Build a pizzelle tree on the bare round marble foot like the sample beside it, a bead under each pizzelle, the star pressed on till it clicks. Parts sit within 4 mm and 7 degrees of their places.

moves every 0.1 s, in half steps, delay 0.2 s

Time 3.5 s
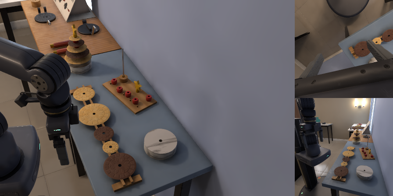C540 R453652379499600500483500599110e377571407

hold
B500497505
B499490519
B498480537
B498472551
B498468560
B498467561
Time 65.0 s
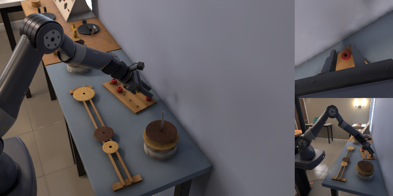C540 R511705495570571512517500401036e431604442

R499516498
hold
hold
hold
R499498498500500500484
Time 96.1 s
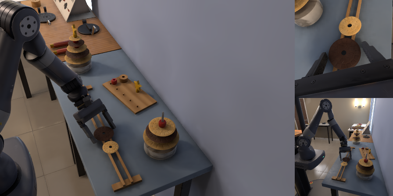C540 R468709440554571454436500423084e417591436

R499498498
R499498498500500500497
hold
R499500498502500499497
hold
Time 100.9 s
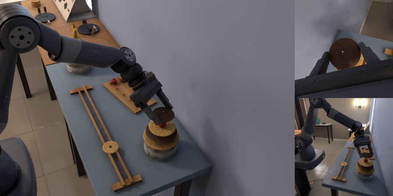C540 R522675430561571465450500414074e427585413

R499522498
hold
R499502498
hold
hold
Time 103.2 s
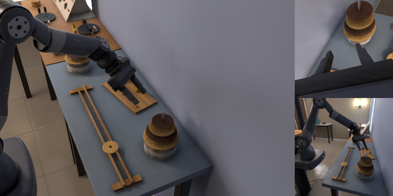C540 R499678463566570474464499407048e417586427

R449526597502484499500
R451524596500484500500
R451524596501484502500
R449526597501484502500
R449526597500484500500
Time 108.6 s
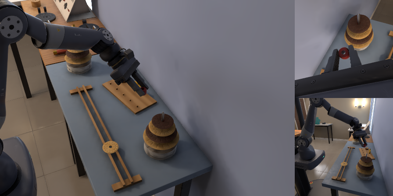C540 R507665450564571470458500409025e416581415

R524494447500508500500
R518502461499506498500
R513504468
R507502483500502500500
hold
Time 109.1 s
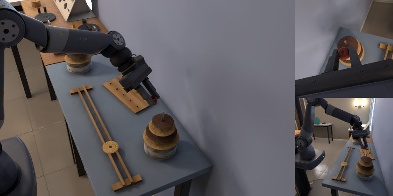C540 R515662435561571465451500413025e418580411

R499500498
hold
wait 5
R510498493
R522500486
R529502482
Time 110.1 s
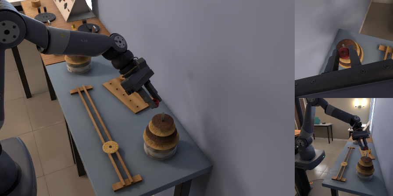C540 R516663433561571464450500413025e419580411

R528502485
R519506488
R510510493
R503514496
R499518498
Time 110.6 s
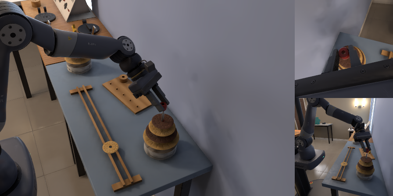C540 R522664430561571465450500413025e423582411

R499524498
R499530498
R499534498
R499534498
R498526496
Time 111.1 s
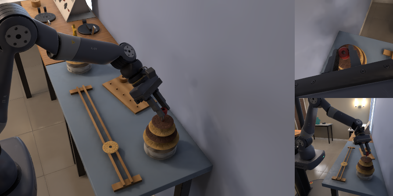C540 R522671430561571465450500413025e426584413

R499516498
R497508499
hold
hold
hold
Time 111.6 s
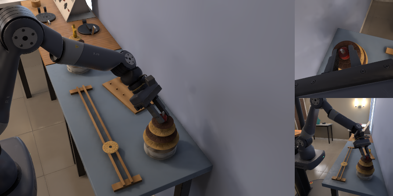C540 R522676430561571465450500413025e427585414

R499500498500500500511
hold
hold
hold
hold
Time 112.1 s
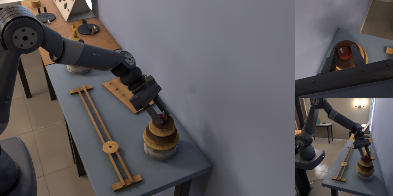C540 R522676430561571465450500413036e427585414

R499498498
R494490501
R485480506
R466468513500502500500
R440460523500504500500
R422482516500512500535
R415524497500522500500
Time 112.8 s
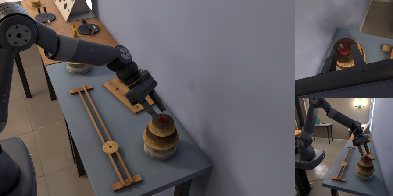C540 R515670433561571464449500414036e421582413

R414556482500528500500
R411566477500530500500
R412566478501532502500
R412566478501532502500
R418566477500530500500
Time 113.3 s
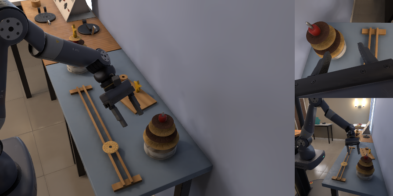C540 R491683430550570450429500429071e418582417

R428568474500530500500
R451560476501526502500
R480546479501518502500
R497526486501510502500
R501510493
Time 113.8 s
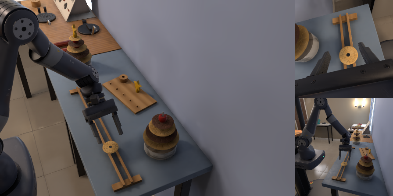C540 R476700423536570439414500449071e422587425

hold
hold
R499512498
R500524500
R500532500
R500534500
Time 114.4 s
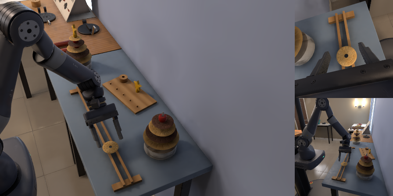C540 R476702423535571438413499450071e424589427

R499528498
R499516498
R499506498502500499500
hold
hold
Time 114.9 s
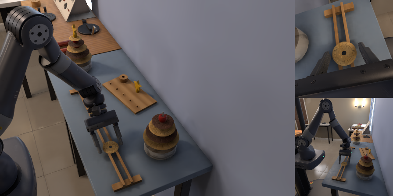C540 R476709423535571438413499450071e427593430

R501498497500500500497
hold
R499500498500500500497
hold
R499498498500500500497
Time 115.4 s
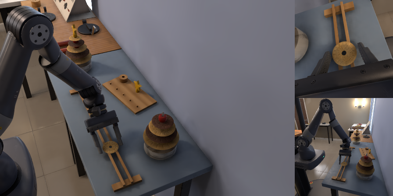C540 R476709423535571439413500450065e427593430

hold
R499498498500500500497
hold
R499500498500500500497
hold
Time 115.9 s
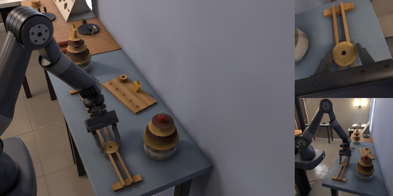C540 R476709423535571439413500450059e427593430

R499500498500500500497
hold
R501498497
R501484497500500500497
R502464499
R511434503502496499500
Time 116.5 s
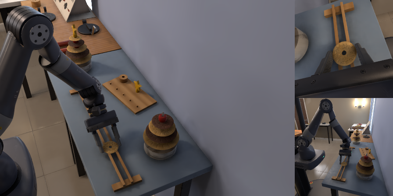C540 R476707423535570438413500450056e427592430

R525412505500488500500
R546408510500480500500
R563412517500472500500
R569416520500470500500
R572416521499468498500
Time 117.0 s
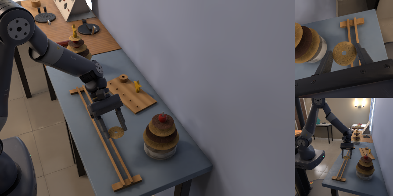C540 R485687426543571445421500438056e418583418

R572414521499468498500
R569420520500470500500
R565444520500474500500
R559472519499478498500
R548492513499482498500
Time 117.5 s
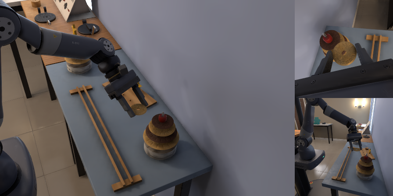C540 R505666432557571459442500419056e415579411

R534502509499488498500
R518504504502494499500
R505500502502498499500
R499498498
hold
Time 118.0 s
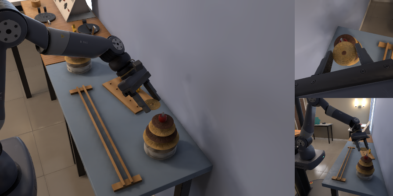C540 R513666435561571464450500414056e419581412

R501500497
R513498491
R525498483
R534500478
R537502476
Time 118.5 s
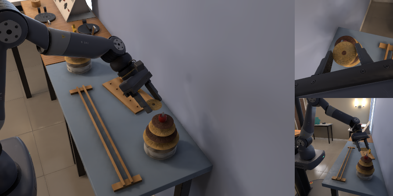C540 R516666433561571464450500414056e420581412

R530504480
R518508486
R508512494
R501516497
R497520499
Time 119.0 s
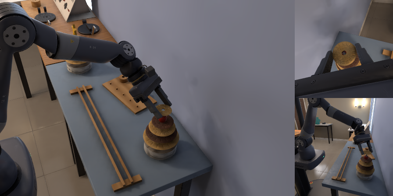C540 R522668430561571464449500414056e424583412

R497522499
R497520499
R498516496
R499508498
hold
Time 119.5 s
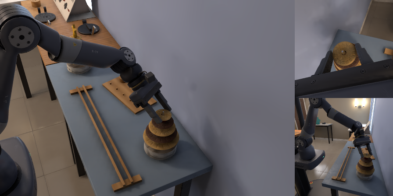C540 R522674429561571464449500414056e426584413

hold
hold
R499500498500500500516
hold
hold
hold
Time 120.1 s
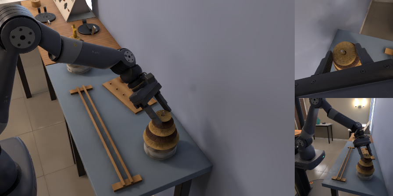C540 R522674430561571464449500414070e427584413

hold
hold
R494490501
R483478507
R466466522501500502500
R448460543503502505500
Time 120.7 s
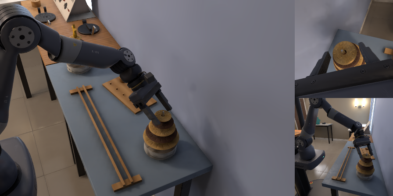C540 R520671431561571464449500414072e425583413

R448472568509506509463
R460504591516510517500
R473528604519512524500
R478534609520512526500
R478534609522512525500
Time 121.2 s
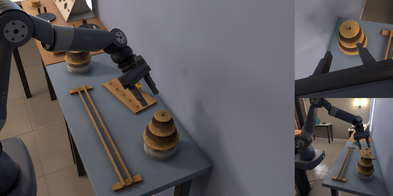C540 R510669451550581468444502417054e422585419

R477532607522512525500
R477532607522514525500
R478532609522514525500
R477530607522512525500
R477530607521512523500
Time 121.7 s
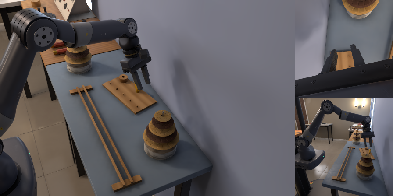C540 R504678481526594480433503426035e431598434

R478532604521512523500
R479536599521512523500
R483536572517512520500
R490536537515508515500
R497526511509504509500
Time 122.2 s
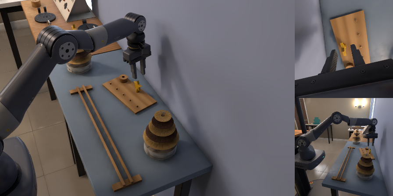C540 R498688508504600496424500435035e439618447

hold
hold
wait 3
R500498496
hold
hold
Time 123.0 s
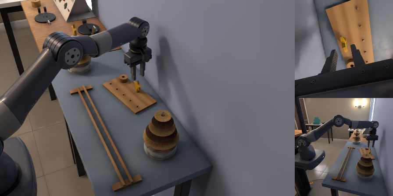C540 R497692509500600499423499436035e441620447

hold
R497510499
R497524499
R497536499
R499540498
R499540498
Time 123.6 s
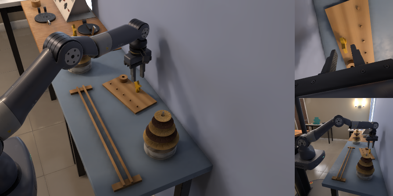C540 R497695509500600499423499436035e441621448

R499536498
R499526498
R499514498
R501504497
hold
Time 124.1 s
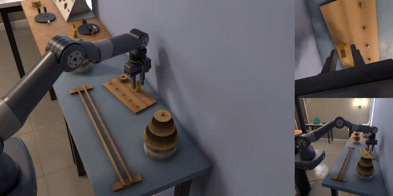C540 R497705510500600499423499436035e442624449

R498498496
R498498496502500499465
R499498498
hold
hold
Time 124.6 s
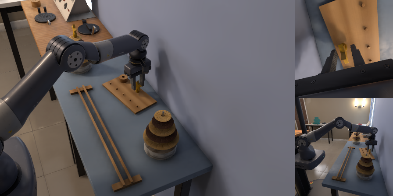C540 R497706509500600500423500436035e442624449

hold
hold
hold
hold
hold
